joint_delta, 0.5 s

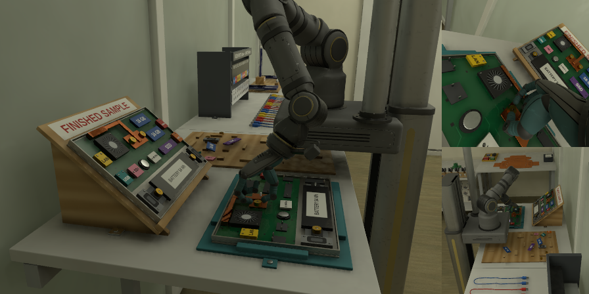R joints -45 56 45 112 79 -62 -40, 183 408 786, -4 2 -100, 97 26 -3, 9, tips 14 24 91, 17 53 92, 6 38 58. Torso joints 556. Base. Camera 91 1098 1124, 22 -93 -30, -97 -23 -1

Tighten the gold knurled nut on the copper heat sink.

R500500500500500500500491t497511498i503488496m500500500 B500500500
